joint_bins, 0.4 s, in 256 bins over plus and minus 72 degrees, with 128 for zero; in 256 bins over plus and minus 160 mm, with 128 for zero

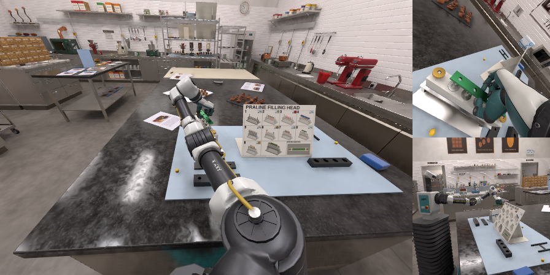R joints 69 40 41 -24 -107 76, 428 -692 190, -1 -1 -100, -53 -85 1, 11, tips 18 28 107, 18 63 107, 7 45 65, -10 42 57, -22 41 52. Torso joints 346. Base. Head -58 34. Camera 57 -81 563, 41 -70 -58, -85 -53 3

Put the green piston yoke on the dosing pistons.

127 128 128 129 128 129 17 128 128 128 128 128 128 128 128 128 128 128 128 128 128 128 128 128 128 128 128 128
